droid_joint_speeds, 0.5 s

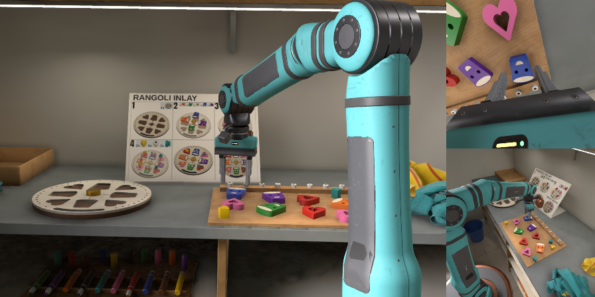R joints -48 2 109 0 69 34, 463 439 56, 0 0 -100, -24 97 0, 58. Camera -779 -64 404, 90 39 -19, 40 -92 2

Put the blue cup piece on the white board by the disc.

[0.00, 0.02, 0.06, 0.00, -0.08, 0.00, 0.48]
